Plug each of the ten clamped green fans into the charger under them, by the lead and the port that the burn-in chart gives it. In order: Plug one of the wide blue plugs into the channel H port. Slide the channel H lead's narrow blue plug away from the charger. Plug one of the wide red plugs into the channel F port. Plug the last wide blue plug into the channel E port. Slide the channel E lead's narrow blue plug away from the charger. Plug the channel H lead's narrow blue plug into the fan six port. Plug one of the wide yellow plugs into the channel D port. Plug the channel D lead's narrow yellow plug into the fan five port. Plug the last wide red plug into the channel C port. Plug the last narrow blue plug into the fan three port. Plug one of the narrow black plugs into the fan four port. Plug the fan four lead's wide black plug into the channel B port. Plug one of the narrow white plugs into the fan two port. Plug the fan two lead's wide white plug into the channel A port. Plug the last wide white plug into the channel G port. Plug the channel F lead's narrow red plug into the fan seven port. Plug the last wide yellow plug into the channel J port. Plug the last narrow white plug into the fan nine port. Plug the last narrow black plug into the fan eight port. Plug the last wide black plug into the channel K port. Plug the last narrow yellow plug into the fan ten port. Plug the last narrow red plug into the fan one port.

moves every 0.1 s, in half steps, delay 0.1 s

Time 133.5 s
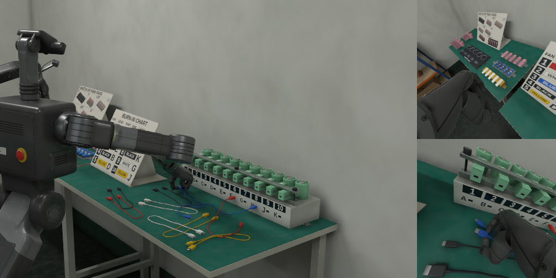C514 R469686787488596525590500543004t518533607i518559609m507545563r490542556l478541551e473616691 L318610852530595499529490405014t517473607i517433608m507456574r490460566l479461559e246583788

R500472498m500500502
hold
hold
R500498498
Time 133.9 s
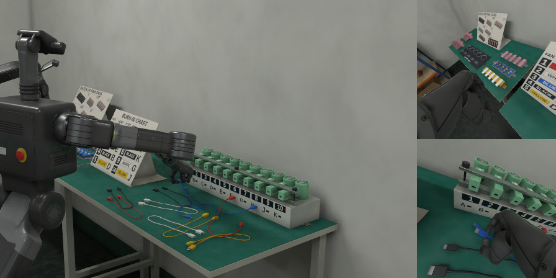C514 R469681787488596525590500543004t518532607i518559609m506545565r490543558l478541552e474614690 L318610852530595499529490405014t517473607i517433608m507456574r490460566l479461559e246583788

hold
R500494498
R503476496500502500500
R508458491500508500500
R521454476502526500500
R536464460502544500500
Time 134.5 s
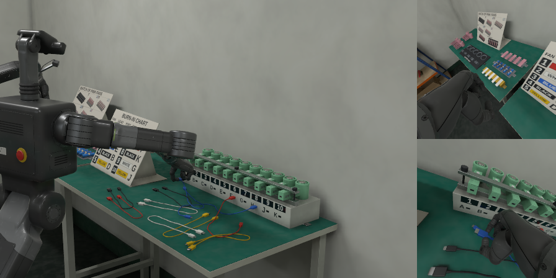C514 R470677786489596525591500541004t518532607i518559609m506545565r490543558l478541552e474612690 L318610852530595499529490405014t517473607i517433608m507456574r490460566l479461559e246583788

R547480450500556498500
R551488447500560498500t500504498i501494497
R551496447500562498500m500500499
R553498447500564498500t500505497i501493496r500500499l501501499
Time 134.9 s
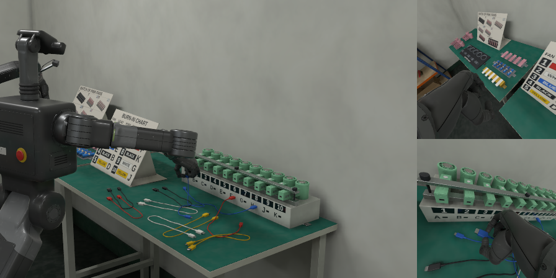C514 R478672778498596528600499509004t518532607i518559609m506545565r490543558l478541552e475611688 L318610852530595499529490405014t517473607i517433608m507456574r490460566l479461559e246583788

R551500447500562498500t500506497i501492496m500500498
R549500446500562498500t501507497l500501499
R549502446500560498500t501506497r499501499
R551502449498562498500t500505498i501493497m500500499
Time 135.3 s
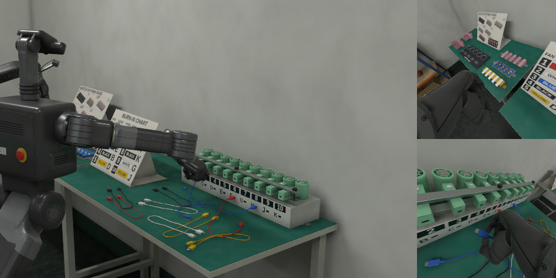C514 R488672768511596527595498468004t518533607i518559609m507545564r490542557l479542551e475612688 L318610852530595499529490405014t517473607i517433608m507456574r490460566l479461559e246583788

R553508449498562500500t500504498i501494497
R550518453498560500500
R544538462500548498500t500503498i501495497m500500501r500499501l501499501
R537554477500534498500m500500502
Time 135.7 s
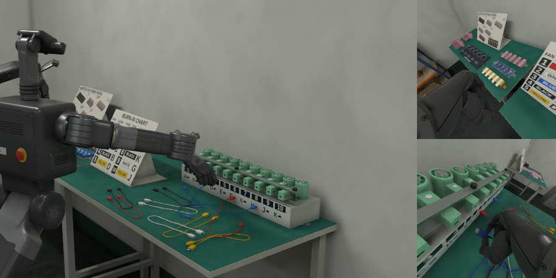C514 R499674759521596520574497432004t518532607i518559609m507545563r489543556l478542551e474614690 L318610852530595499529490405014t517473607i517433608m507456574r490460566l479461559e246583788

R532550492500520498500i501495498m500500503r500499502
R526536505l500500501
R520518510500502500500i501494497
R513512509i501495498
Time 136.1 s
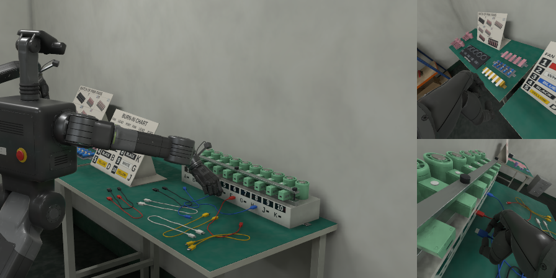C514 R505683756525596516561497421004t518533607i518559609m507545565r490542558l478541552e472619694 L318610852530595499529490405014t517473607i517433608m507456574r490460566l479461559e246583788

R507504504500500500500
hold
Rm500499500
hold
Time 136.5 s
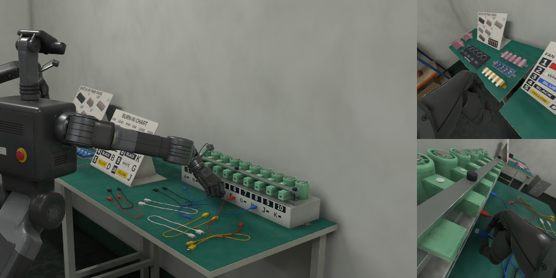C514 R507685758525596515561497421004t518533606i518559609m507545566r490542558l478541553e471619696 L318610852530595499529490405014t517473607i517433608m507456574r490460566l479461559e246583788

hold
R504494503498500500500
R507492505496500499500
R509494506
R507498504
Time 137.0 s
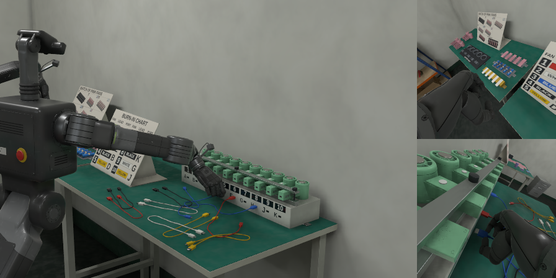C514 R508684758525596514561496421004t518533606i518559609m507544566r490542558l478541553e470619697 L318610852530595499529490405014t517473607i517433608m507456574r490460566l479461559e246583788

hold
R504498501
hold
R502498500
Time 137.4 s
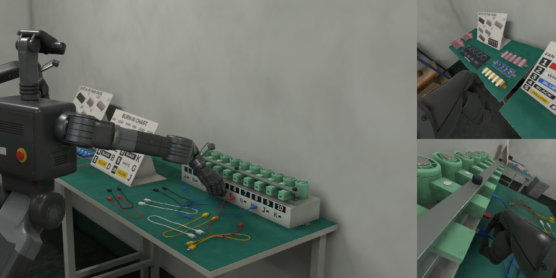C514 R509684759525596514561495421004t518533606i518559609m507544566r490542558l478541553e470619698 L318610852530595499529490405014t517473607i517433608m507456574r490460566l479461559e246583788

Ri501494497
Rt501503498
Rt501504498i501493496m500501499r500500499l501500499
Rt501508496i502490494
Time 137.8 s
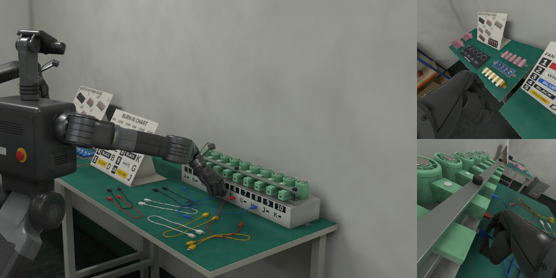C514 R509684759525596514561495421004t518533606i518559609m507544566r490542558l478541553e470619698 L318610852530595499529490405014t517473607i517433608m507456574r490460566l479461559e246583788

Rt502513494i503485491
R502498498t502515492i504484490m500500499r500501499
R504498501t502516492i504483490m500500498
R504498501500502500500r500501499l500501499
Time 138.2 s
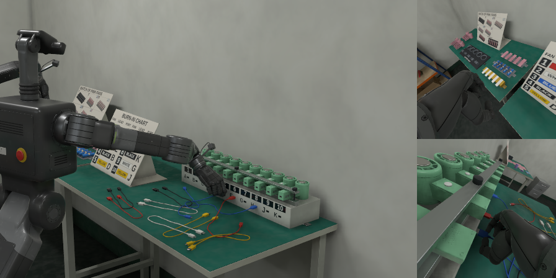C514 R509684759525596514561495421004t518533606i518559609m507545565r490542557l479541552e470619698 L318610852530595499529490405014t517473607i517433608m507456574r490460566l479461559e246583788

R506498501
R507498504500504500500
R509498504500504500500
R507498504500504498500
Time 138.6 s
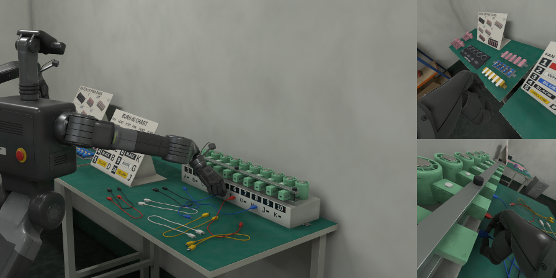C514 R509684759525596513560495420004t517533607i518559609m507545563r490543557l478542551e469619699 L318610852530595499529490405014t517473607i517433608m507456574r490460566l479461559e246583788

hold
R506500503
hold
hold
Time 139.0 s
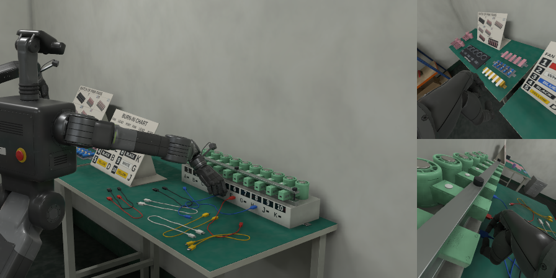C514 R510684760526596513559494419004t516533607i518559609m507545563r490543557l478542551e469619700 L318610852530595499529490405014t517473607i517433608m507456574r490460566l479461559e246583788

Rt504518490i504481487r500500499
Rt505522487i506478483
R506498503500502500500i506477483
Rt505523486
R507498504
R509498506502504500500
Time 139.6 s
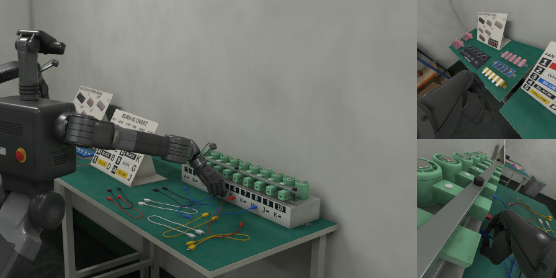C514 R510684760527596512558494419004t516533607i518559609m507545563r490543556l478542551e469619701 L318610852530595499529490405014t517473607i517433608m507456574r490460566l479461559e246583788

R513496509502506500500
R513496509500506500500
R515496509500506500500
R514498511
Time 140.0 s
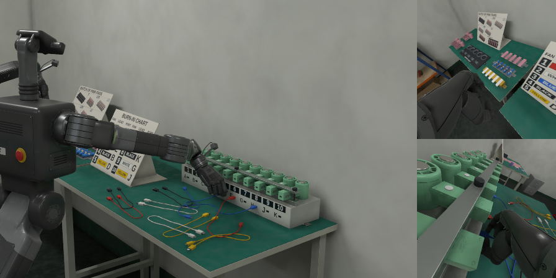C514 R511684760527596511555494417004t514533606i518559609m507545563r490543556l478542551e468619703 L318610852530595499529490405014t517473607i517433608m507456574r490460566l479461559e246583788

R515498509500506500500
R513496509500506500500
R513496509502512500500
R511498508502512500500
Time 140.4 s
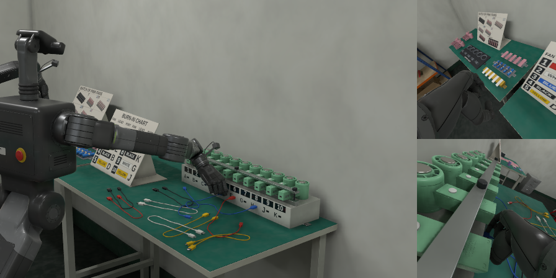C514 R512684761527596510552494415004t514533606i518559609m507545563r490543556l478542551e467620705 L318610852530595499529490405014t517473607i517433608m507456574r490460566l479461559e246583788

R509500504500498500500
R510500500500482500500
R510500500500480500500
hold
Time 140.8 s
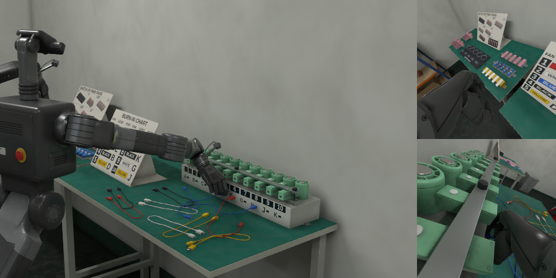C514 R512684762527596511553495415004t514533606i518559609m507545563r490543556l478542551e467619705 L318610852530595499529490405014t517473607i517433608m507456574r490460566l479461559e246583788

hold
Rt508523486
hold
R506498501t505512494i503487492
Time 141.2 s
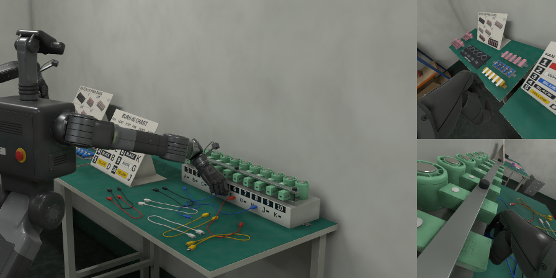C514 R512684761526596512557495418004t515533607i518559609m507545563r490543556l478542551e467619704 L318610852530595499529490405014t517473607i517433608m507456574r490460566l479461559e246583788

R500498498t499500500i500499500
R499498496t499499500i499501500
Rt499498500i499502500
R495498495502498500500t500497500i499502500
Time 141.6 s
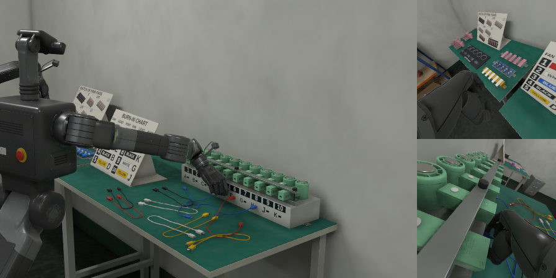C514 R512684761526596512557495418005t514532607i518560610m507545563r490543556l478542551e468619703 L318610852530595499529490405014t517473607i517433608m507456574r490460566l479461559e246583788

R488500489506494499500t500497500i500503500
R483500484511492498500t501493500i499508499m500499504r500499504l501498502
R481500482513490496500t502496500i500506499m500498507l500499503
R485500485511492498500t502498500m500498508r500498507l501498506
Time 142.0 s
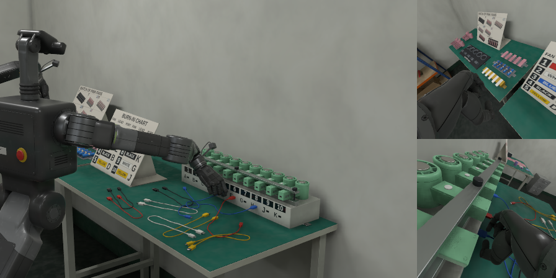C514 R509684760527595517560498420013t515527607i517566609m507544565r490542558l479541552e470619698 L318610852530595499529490405014t517473607i517433608m507456574r490460566l479461559e246583788

Rt502501500i500500499m500500506l500499504
R496500497m500501504r500500503
Rm500501503r500500502l500500502
Rr500500502
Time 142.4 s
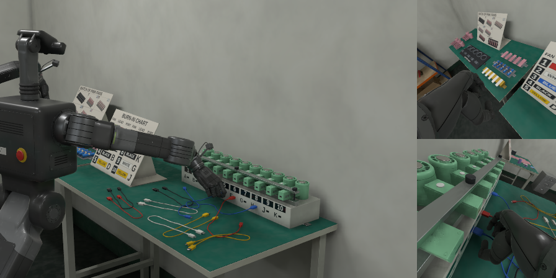C514 R508684759527594521562500422014t517527607i517567608m507543573r490541563l478540557e471619694 L318610852530595499529490405014t517473607i517433608m507456574r490460566l479461559e246583788

R500498498
Rr500500502l500500501
R497486495r500499501
R488468489
R476448497500492500500l501499501
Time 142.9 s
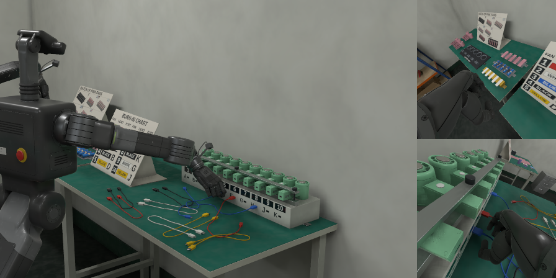C514 R507683759527594521562500422014t517527607i517567608m507544574r490540566l478540559e472619693 L318610852530595499529490405014t517473607i517433608m507456574r490460566l479461559e246583788

R462438515500478500500
R451446539500460500500
R444470558500448500500
R441492570500440500500
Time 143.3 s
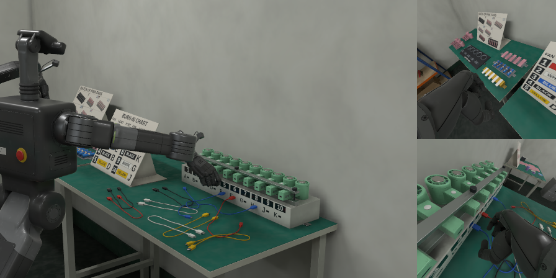C514 R500673763523594526575500434014t517527607i517567608m507544574r490540566l479539560e473614691 L318610852530595499529490405014t517473607i517433608m507456574r490460566l479461559e246583788

R438502576500438500500
R438506576500438500500
R438508576502438500500
R441512572502440500500
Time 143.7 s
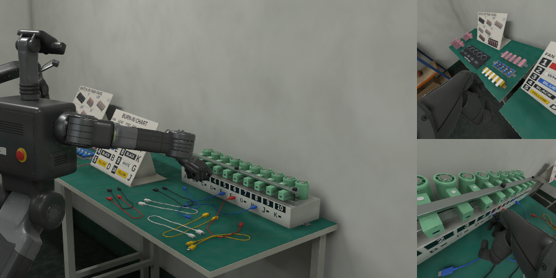C514 R487674778511594532595500469014t517527607i517567608m507544574r490540566l479539560e473614694 L318610852530595499529490405014t517473607i517433608m507456574r490460566l479461559e246583788

R446520565502446500500
R460528547500460500500
R479532526500478500500
R492526509502490500500
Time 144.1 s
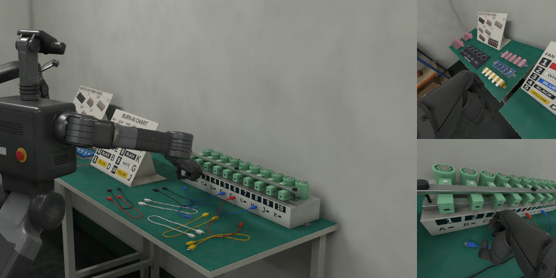C514 R477678790500594534600500501014t517527607i517567608m507544574r490540566l479539560e471615698 L318610852530595499529490405014t517473607i517433608m507456574r490460566l479461559e246583788

hold
R501502496
L501496496
hold
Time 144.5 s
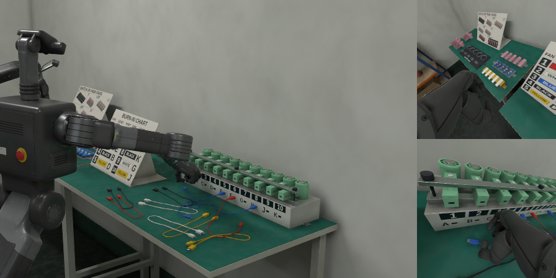C514 R477681791499594534600500504014t517527607i517567608m507544574r490540566l479539560e471617698 L318610852530595499529490405014t517473607i517433608m507456574r490460566l479461559e246583788

hold
R497508504
R492520509
R487534516
R487538516
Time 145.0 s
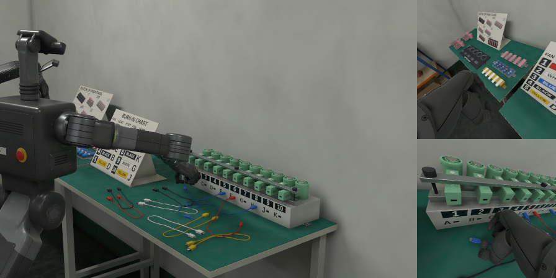C514 R476683792499594535600500504014t517527607i517567608m507544574r490540566l479539560e470618699 L318610852530595499529490405014t517473607i517433608m507456574r490460566l479461559e246583788

R487536514
R493528507
R498518502
R500512498
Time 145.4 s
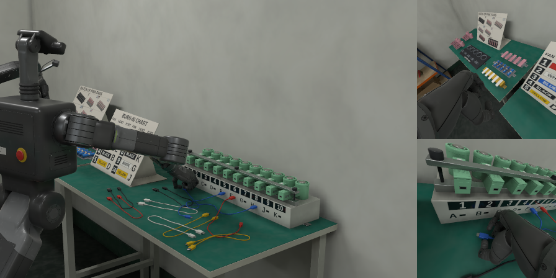C514 R474690795499594534600500504014t517527607i517567608m507544574r490540566l479539560e467621703 L318610852530595499529490405014t517473607i517433608m507456574r490460566l479461559e246583788

hold
hold
R500500498498500500500
hold
hold
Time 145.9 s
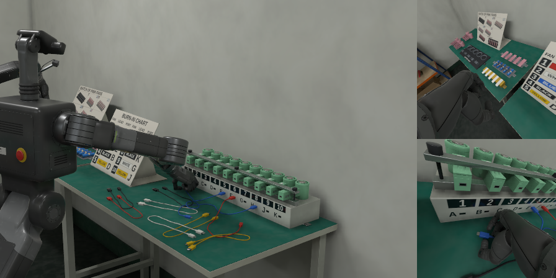C514 R474691795499594534600500504013t517527606i517567608m507544574r490540566l479539560e466622704 L318610852530595499529490405014t517473607i517433608m507456574r490460566l479461559e246583788

Rt500505500i500495500
hold
Ri500495500
Ri501495500
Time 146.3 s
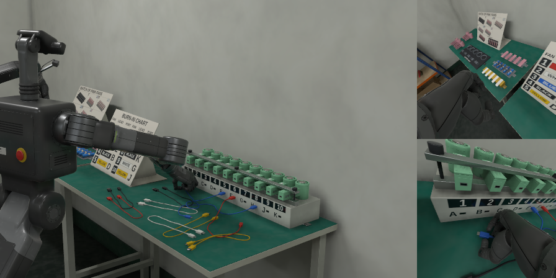C514 R474691795499594534600500504009t518530606i518564608m507544574r490540566l479539560e466622704 L318610852530595499529490405014t517473607i517433608m507456574r490460566l479461559e246583788

Ri501495500
Rt500501500i501495500
Rt500503500i500495500
Rt500504500i500497500
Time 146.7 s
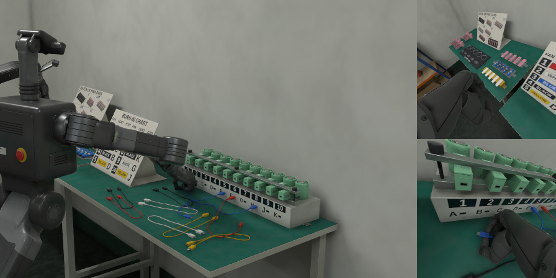C514 R474691795499594534600500504004t518532606i519558608m507544574r490540566l479539560e466622704 L318610852530595499529490405014t517473607i517433608m507456574r490460566l479461559e246583788

Rt500501499i500499499
Rt500503498i501496497m500500498r500501498l500501498
Rt500506497i501494496m500500497r500500497l500500497
Rt500504499i501496498m500500497l501500497
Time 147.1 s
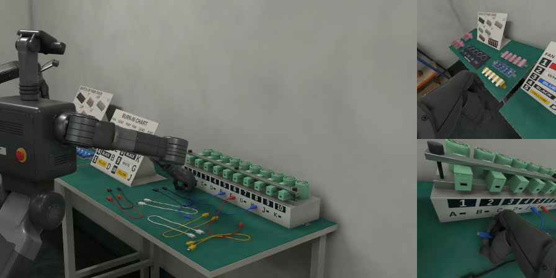C514 R474691795499594534600500504003t518533606i519557608m507544574r490540566l479539559e466622704 L318610852530595499529490405014t517473607i517433608m507456574r490460566l479461559e246583788

Rt500502499m500500497r500500497l501500497
Rt500501499i501497499m500500497r500500497
Rm500500497l500500498
Rm500500497r500501498l500501498
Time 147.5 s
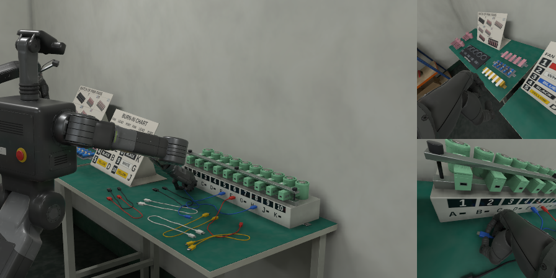C514 R474691795499594534600500504002t518534606i519557608m507544570r490540562l479539555e466622704 L318610852530595499529490405014t517473607i517433608m507456574r490460566l479461559e246583788

Rm500500497
hold
R497494495r499501499
R492490490
